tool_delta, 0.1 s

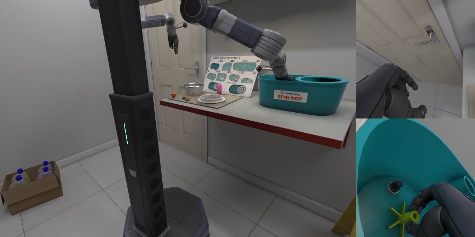R 565 285 1035, 9 99 -8, 68 0 73, 20, tips 15 27 125, 24 61 126, 7 62 125, -10 43 56, -22 42 51. L -16 20 1505, 0 100 0, -13 0 -99, 20, tips 15 -23 124, 15 -71 125, 6 -43 74, -10 -40 66, -21 -39 60. Base. Camera 1203, -2 35 94, 100 6 0

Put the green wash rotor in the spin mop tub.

R495500459499501496518t500489500i500514500m500513500r500499503l500499502 L500500500500500500501t500500500i499501500m500500499r500500500l499500499 B500500500
